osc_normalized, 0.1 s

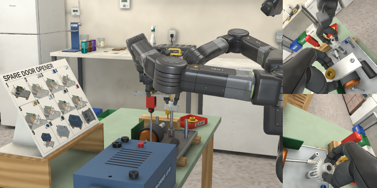R 480 -228 203, 0 0 -100, 90 -44 0, 21, tips 16 27 124, 25 62 125, 7 65 126, -10 43 56, -22 42 51. L 512 -42 278, 0 0 -100, 0 100 0, 34, tips 14 -22 124, 24 -71 125, 6 -71 125, -10 -43 56, -22 -42 51. Base. Camera 11 1463 630, 33 -92 -22, -94 -34 0

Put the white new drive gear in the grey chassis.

[0.002, 0.002, -0.011, 0.000, 0.000, 0.000, 0.86, 0.000, 0.000, 0.000, 0.000, 0.000, 0.000, 0.000, 0.000, 0.000, 0.000, 0.000, 0.000, 0.000, 0.000, 0.000, 0.000, 0.000, 0.000, 0.000, 0.000, 0.000, 0.61, 0.000, 0.000, 0.000, 0.000, 0.000, 0.000, 0.000, 0.000, 0.000, 0.000, 0.000, 0.000, 0.000, 0.000, 0.000, 0.000, 0.000, 0.000]
